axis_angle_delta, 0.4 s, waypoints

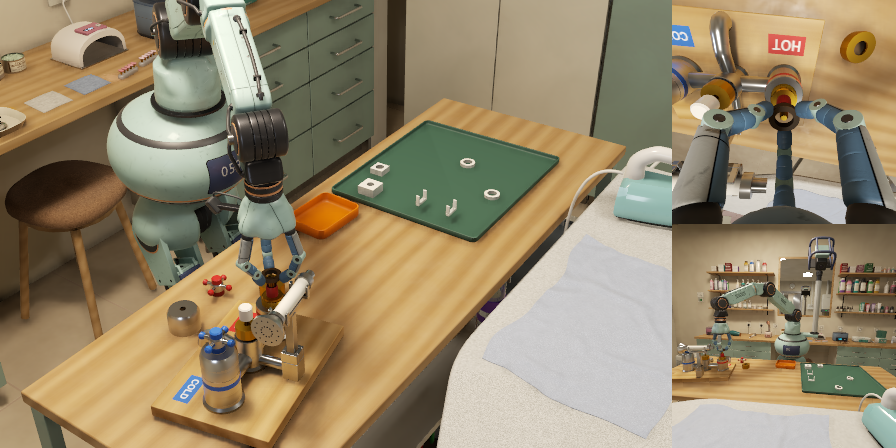R 530 -381 147, 0 0 -100, 21 98 0, 27, tips 0 -21 147, 19 11 146, -19 12 146. Base. Camera 1329 -1264 996, -51 67 -54, 81 59 -2

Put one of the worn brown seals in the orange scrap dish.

position: -0.8 1.7 2.8; rotation: -0.12 -0.16 0.98 0.5; gripper: 1.3; thumb: 0.0 1.1 -0.5; index: -1.2 -0.9 -0.6; middle: 1.2 -0.8 -0.6
base: 0.0 0.0 0.0
